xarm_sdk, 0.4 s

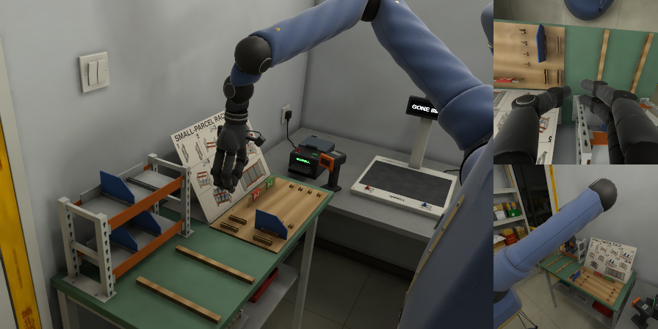R 688 -113 201, 2 3 -100, -1 100 3, 14, tips 0 -19 176, 15 17 178, -15 17 178. Base. Camera 150 787 769, 43 -79 -44, -86 -50 6
arm.set_servo_cartesian([688.2, -113.0, 200.6, 178.2, 0.9, -179.6])
arm.set_gripper_position(77)
arm.move_thumb(0.0, -19.2, 176.0)
arm.move_index(15.2, 17.1, 177.6)
arm.move_middle(-15.2, 17.1, 177.9)
base.move(0.0, 0.0, 0.0)

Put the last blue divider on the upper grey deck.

arm.set_servo_cartesian([630.6, -195.7, 151.1, 177.4, 0.5, -179.7])
arm.set_gripper_position(78)
arm.move_thumb(0.0, -18.9, 176.0)
arm.move_index(15.2, 16.9, 177.6)
arm.move_middle(-15.2, 16.5, 177.9)
